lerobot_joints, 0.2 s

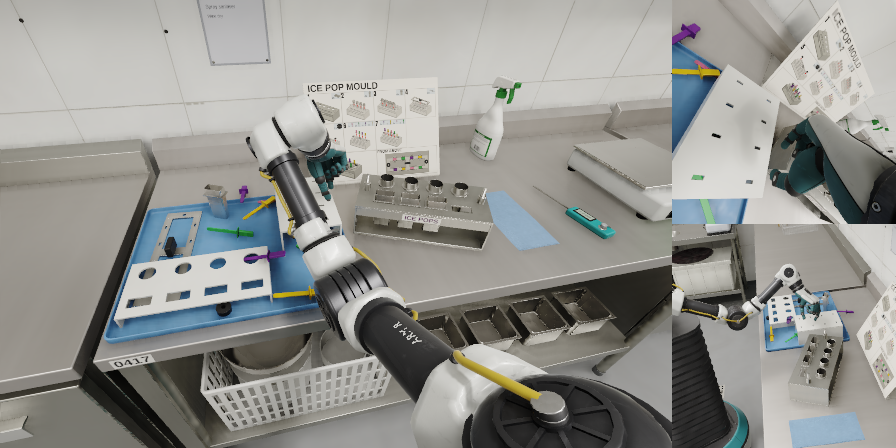R joints 53 15 71 -21 -102 22, 570 -443 1040, -23 -13 -96, 70 -71 -7, 21, tips 15 22 124, 15 72 125, 6 43 75, -10 40 66, -21 39 60. Torso joints 357. Base. Head -38 39. Camera 73 -59 1468, 59 -48 -65, -62 -78 2
{"j1.pos": 53.2, "j2.pos": 14.7, "j3.pos": 71.4, "j4.pos": -20.6, "j5.pos": -101.8, "j6.pos": 21.6, "grip.pos": 22, "thumb_x.pos": 15.0, "thumb_y.pos": 21.7, "thumb_z.pos": 123.8, "index_x.pos": 15.4, "index_y.pos": 72.1, "index_z.pos": 125.0, "middle_x.pos": 6.1, "middle_y.pos": 43.1, "middle_z.pos": 74.6, "ring_x.pos": -9.9, "ring_y.pos": 39.9, "ring_z.pos": 65.8, "little_x.pos": -21.4, "little_y.pos": 38.8, "little_z.pos": 59.5, "t1.pos": 357.2, "forward.pos": 0.0, "left.pos": 0.0, "turn_left.pos": 0.0, "pan.pos": -38.5, "tilt.pos": 38.8}

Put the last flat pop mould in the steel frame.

{"j1.pos": 53.3, "j2.pos": 14.9, "j3.pos": 71.0, "j4.pos": -20.5, "j5.pos": -101.6, "j6.pos": 21.6, "grip.pos": 22, "thumb_x.pos": 15.1, "thumb_y.pos": 21.5, "thumb_z.pos": 123.8, "index_x.pos": 15.3, "index_y.pos": 72.2, "index_z.pos": 125.0, "middle_x.pos": 6.3, "middle_y.pos": 43.4, "middle_z.pos": 74.1, "ring_x.pos": -9.9, "ring_y.pos": 40.4, "ring_z.pos": 65.9, "little_x.pos": -21.2, "little_y.pos": 38.8, "little_z.pos": 59.5, "t1.pos": 357.2, "forward.pos": 37.6, "left.pos": 40.1, "turn_left.pos": -2.2, "pan.pos": -38.4, "tilt.pos": 38.8}
